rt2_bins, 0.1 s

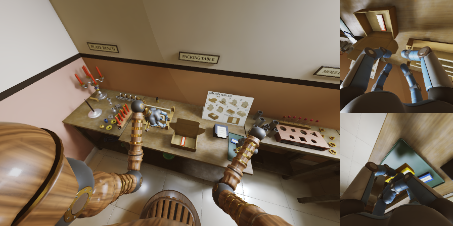R 588 -445 867, -2 -12 -99, 98 -20 0, 37, tips 0 -14 166, -25 0 113, -1 42 184, 16 0 147. L 630 210 1023, 34 -41 -85, -55 65 -53, 44, tips 0 32 179, 32 0 179, 0 -31 179, -32 0 179. Base. Camera 112 18 1755, 64 16 -75, 24 -97 0

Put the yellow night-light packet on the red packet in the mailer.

0 128 132 138 128 128 132 227 128 128 128 128 128 128 128 128 128 128 128 128 128 128 128 128 128 128 198 128 128 128 128 128 128 128 128 128 128 128 128 128 128 128
